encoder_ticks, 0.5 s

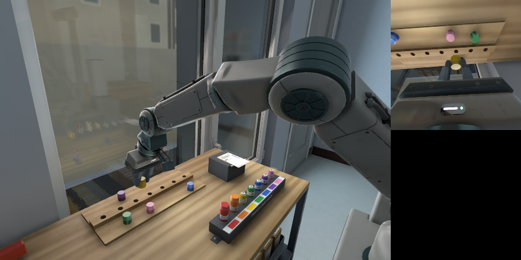R joints 39 48 -46 84 38 42 -3, 286 -623 119, 1 -38 -93, 100 0 0, 24. Torso joints 466. Base. Camera 610 -119 485, -70 -63 -33, -67 74 2
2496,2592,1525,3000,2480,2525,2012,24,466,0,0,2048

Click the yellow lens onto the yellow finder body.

2451,2415,1492,3289,2468,2403,1886,15,466,0,0,2048
